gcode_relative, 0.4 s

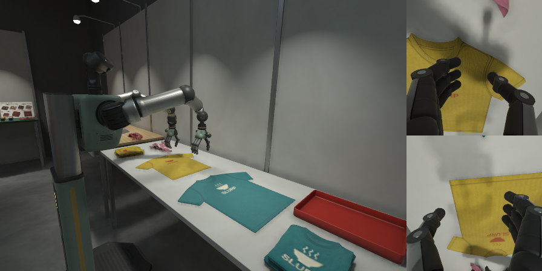R 644 -179 139, -1 1 -100, -100 1 1, 101, tips 0 -61 146, 23 58 147, 0 58 147, -23 58 147. L 648 187 90, 0 0 -100, 100 -1 0, 45, tips 0 32 145, 23 -31 147, 0 -31 147, -23 -31 147. Base. Camera -231 -1149 533, 66 72 -22, 74 -67 1

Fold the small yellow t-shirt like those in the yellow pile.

T1 G91 G1 X-0.8 Y-0.9 Z-26.4 A0.0 B0.0 C0.0 S74.9
T1 M100 (thumb) 0.0 8.1 -0.8
T1 M100 (index) 0.0 -13.9 -0.2
T1 M100 (middle) 0.0 -13.3 -0.3
T1 M100 (ring) 0.0 -13.3 -0.3
T2 G91 G1 X-0.8 Y-0.8 Z-14.6 A0.0 B0.0 C0.0 S45.6
